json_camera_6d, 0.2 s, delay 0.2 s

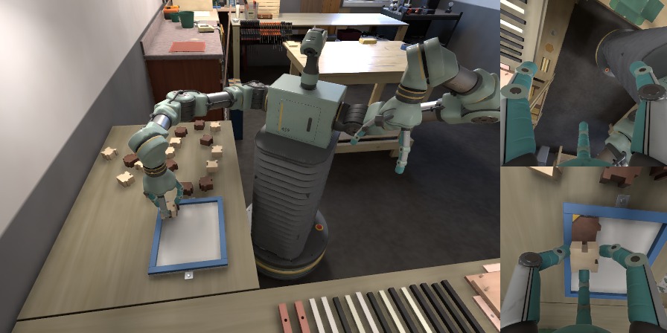R -262 123 811, -2 75 66, 96 21 -20, 42, tips 0 -30 147, 28 18 147, -21 13 146. L 372 -48 713, -2 76 65, -89 -31 33, 142, tips 0 82 147, 71 -41 147, -71 -41 147. Base. Camera 703, 3 -76 -64
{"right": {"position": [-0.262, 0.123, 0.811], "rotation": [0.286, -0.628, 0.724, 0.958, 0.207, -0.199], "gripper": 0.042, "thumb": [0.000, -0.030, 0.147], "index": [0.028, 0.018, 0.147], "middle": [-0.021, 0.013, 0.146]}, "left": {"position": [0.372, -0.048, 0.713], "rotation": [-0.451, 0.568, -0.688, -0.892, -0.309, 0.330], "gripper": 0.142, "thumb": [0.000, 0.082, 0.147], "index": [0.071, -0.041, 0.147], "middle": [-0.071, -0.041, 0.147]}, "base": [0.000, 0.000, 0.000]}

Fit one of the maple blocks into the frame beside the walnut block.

{"right": {"position": [-0.264, 0.133, 0.807], "rotation": [0.339, -0.611, 0.716, 0.940, 0.245, -0.236], "gripper": 0.027, "thumb": [0.001, -0.015, 0.142], "index": [0.012, 0.003, 0.140], "middle": [-0.010, 0.007, 0.141]}, "left": {"position": [0.371, -0.049, 0.713], "rotation": [-0.451, 0.567, -0.689, -0.892, -0.308, 0.331], "gripper": 0.142, "thumb": [0.000, 0.082, 0.147], "index": [0.071, -0.041, 0.147], "middle": [-0.071, -0.041, 0.147]}, "base": [0.000, 0.000, 0.000]}
